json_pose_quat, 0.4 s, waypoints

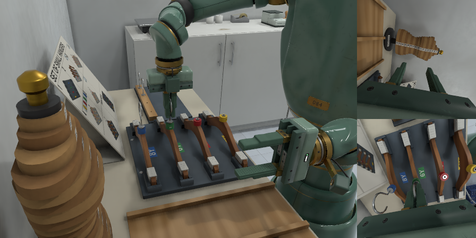R 482 -229 133, 0 0 -100, -92 39 0, 3. L 540 78 189, 93 -36 0, 0 1 100, 52. Base. Camera 869 322 487, -53 -70 -49, -80 60 0
{"right": {"position": [0.482, -0.229, 0.133], "rotation": [0.001, 0.554, -0.832, 0.000], "gripper": 0.003}, "left": {"position": [0.540, 0.078, 0.189], "rotation": [0.585, 0.582, 0.401, 0.398], "gripper": 0.052}, "base": [0.000, 0.000, 0.000]}

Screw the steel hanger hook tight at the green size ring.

{"right": {"position": [0.482, -0.229, 0.132], "rotation": [0.002, 0.413, -0.911, 0.000], "gripper": 0.000}}
